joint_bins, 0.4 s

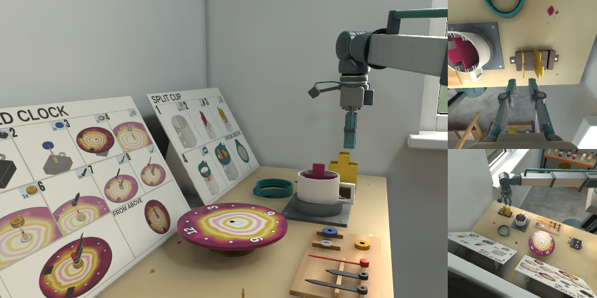R joints -34 97 235 200 0 -98 -56, 782 499 144, 0 0 -100, 100 0 0, 24. Torso joints 616. Camera -163 440 312, 90 38 -20, 39 -92 -1

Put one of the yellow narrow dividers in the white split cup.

126 124 130 130 128 132 130 64 128
